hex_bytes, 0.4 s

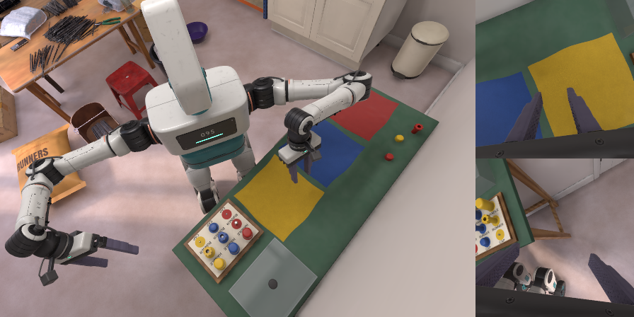R -460 792 69, 40 92 -7, -90 37 -24, 128. L 144 810 334, 13 97 -21, -84 -1 -54, 46. Base. Camera 1702, -9 89 45, 100 10 0

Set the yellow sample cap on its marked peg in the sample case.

8008008008008008000008913978328747ED680A3A800800800
